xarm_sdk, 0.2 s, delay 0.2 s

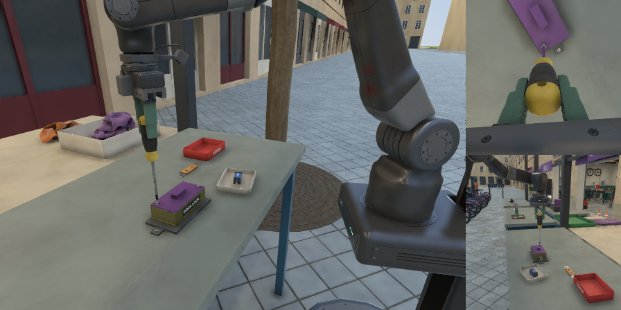R 636 129 234, 0 0 -100, -76 65 0, 31. Base. Camera 364 643 404, 16 -91 -38, -99 -17 0
arm.set_servo_cartesian([636.5, 129.0, 233.9, -179.8, 0.0, -130.8])
arm.set_gripper_position(241)
base.move(0.0, 0.0, 0.0)

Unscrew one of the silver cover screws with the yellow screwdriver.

arm.set_servo_cartesian([636.8, 128.5, 232.2, -179.7, 0.4, -177.5])
arm.set_gripper_position(0)
base.move(0.0, -0.1, 0.0)
